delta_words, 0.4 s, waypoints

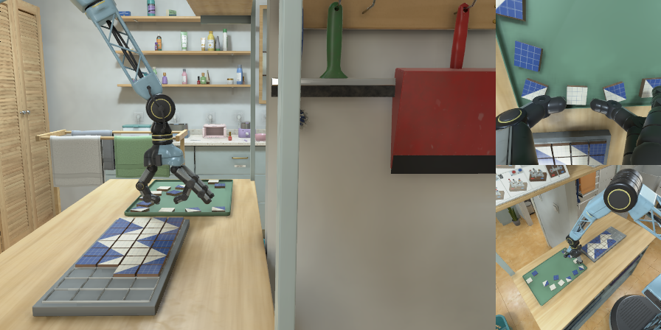R -238 329 1193, 4 100 0, 100 -4 -5, 39, tips 0 -32 158, 30 124 157, 0 30 161, -30 124 157. Camera 364, 0 18 98, 100 0 0

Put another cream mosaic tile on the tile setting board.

R left 1 down 22 cw 1 tipleft 1 open 1t500500500i500500500m500501500r500500500
